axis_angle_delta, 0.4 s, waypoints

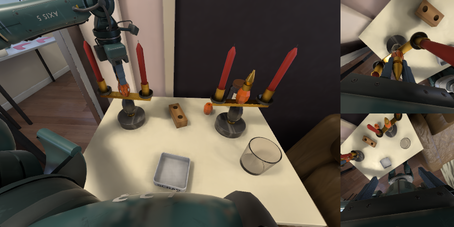R 349 -35 492, 0 0 -100, 0 -100 0, 110. L 408 369 205, 1 0 -100, -50 -87 0, 23. Base. Head 26 45. Camera 101 34 456, 64 31 -70, 43 -90 0

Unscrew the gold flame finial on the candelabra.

right position: 0.2 0.1 0.0; rotation: -0.58 0.81 0.10 0.1
left position: 0.0 0.0 -1.2; rotation: -0.04 0.09 1.00 5.3; gripper: 1.3
base: 0.0 0.0 0.0
